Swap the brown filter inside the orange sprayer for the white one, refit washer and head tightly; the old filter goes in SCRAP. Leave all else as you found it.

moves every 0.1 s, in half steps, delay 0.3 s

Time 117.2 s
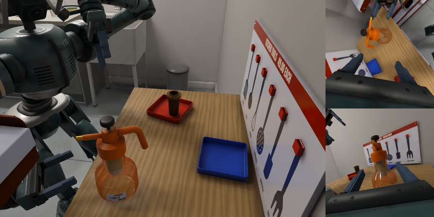C533 R442616359590479537538500407089e326592347 L458567415524582447464558573091e481545506

hold
hold
hold
hold
hold
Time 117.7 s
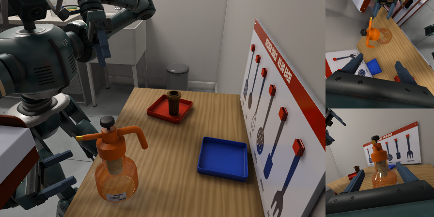C533 R442616359590478537538500408089e326592347 L458567415524582447464558573091e481545506

hold
hold
hold
hold
hold
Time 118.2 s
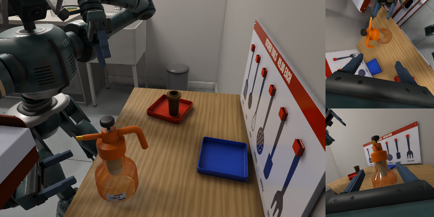C533 R442616359590478537538500408089e326592347 L458567415524582447464558573091e481545506

done
